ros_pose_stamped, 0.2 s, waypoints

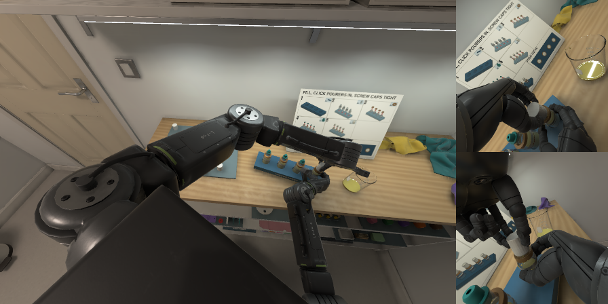R 598 -70 906, 84 29 -45, 32 -95 0, 29, tips 13 18 104, 20 59 105, 5 59 105, -9 36 47, -18 35 42. L 601 -69 961, -1 0 -100, -99 -11 1, 21, tips 13 -21 104, 20 -55 105, 5 -54 105, -8 -34 55, -18 -33 49. Base. Head 36 52. Camera 115 43 1475, 49 36 -79, 59 -81 0
right_pose: {position: {x: 0.5984, y: -0.0696, z: 0.9063}, orientation: {x: -0.842, y: -0.136, z: -0.516, w: 0.086}}
right_gripper: {position: 0.0286}
right_thumb: {thumb_x: 0.0134, thumb_y: 0.0180, thumb_z: 0.1044}
right_index: {index_x: 0.0195, index_y: 0.0591, index_z: 0.1051}
right_middle: {middle_x: 0.0055, middle_y: 0.0592, middle_z: 0.1050}
right_ring: {ring_x: -0.0088, ring_y: 0.0358, ring_z: 0.0468}
right_little: {little_x: -0.0183, little_y: 0.0353, little_z: 0.0424}
left_pose: {position: {x: 0.6006, y: -0.0686, z: 0.9609}, orientation: {x: 0.746, y: -0.666, z: -0.005, w: 0.001}}
left_gripper: {position: 0.0206}
left_thumb: {thumb_x: 0.0133, thumb_y: -0.0211, thumb_z: 0.1044}
left_index: {index_x: 0.0201, index_y: -0.0549, index_z: 0.1054}
left_middle: {middle_x: 0.0049, middle_y: -0.0539, middle_z: 0.1054}
left_ring: {ring_x: -0.0082, ring_y: -0.0339, ring_z: 0.0545}
left_little: {little_x: -0.0179, little_y: -0.0330, little_z: 0.0491}
base: {forward: 0.0000, left: 0.0000, turn_left: 0.000}
head: {pan: 0.626, tilt: 0.910}

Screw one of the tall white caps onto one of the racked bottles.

right_pose: {position: {x: 0.5984, y: -0.0693, z: 0.9063}, orientation: {x: -0.841, y: -0.137, z: -0.516, w: 0.085}}
right_gripper: {position: 0.0138}
right_thumb: {thumb_x: 0.0153, thumb_y: 0.0477, thumb_z: 0.0935}
right_index: {index_x: 0.0187, index_y: 0.0452, index_z: 0.1011}
right_middle: {middle_x: 0.0045, middle_y: 0.0451, middle_z: 0.1000}
right_ring: {ring_x: -0.0090, ring_y: 0.0360, ring_z: 0.0465}
right_little: {little_x: -0.0180, little_y: 0.0353, little_z: 0.0424}
left_pose: {position: {x: 0.5998, y: -0.0678, z: 0.9611}, orientation: {x: 0.549, y: -0.836, z: -0.002, w: 0.005}}
left_gripper: {position: 0.0047}
left_thumb: {thumb_x: 0.0143, thumb_y: -0.0451, thumb_z: 0.0964}
left_index: {index_x: 0.0180, index_y: -0.0444, index_z: 0.1015}
left_middle: {middle_x: 0.0044, middle_y: -0.0430, middle_z: 0.1004}
left_ring: {ring_x: -0.0082, ring_y: -0.0338, ring_z: 0.0526}
left_little: {little_x: -0.0170, little_y: -0.0333, little_z: 0.0476}
base: {forward: -0.0001, left: 0.0000, turn_left: 0.000}
